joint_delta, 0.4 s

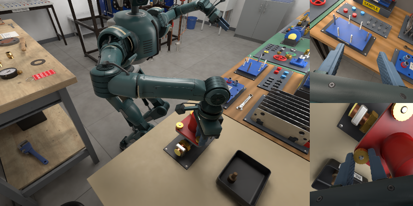R joints 104 60 -103 79 -83 91 168, 512 -413 895, 1 0 -100, -50 86 0, 26. L joints 122 92 -99 128 -111 64 40, 464 381 1047, 84 0 -55, 0 -100 -1, 60. Torso joints 281. Base. Camera 503 -777 1354, -31 67 -67, 90 43 1

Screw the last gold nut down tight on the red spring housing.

R499499501498501501522510 B500500500
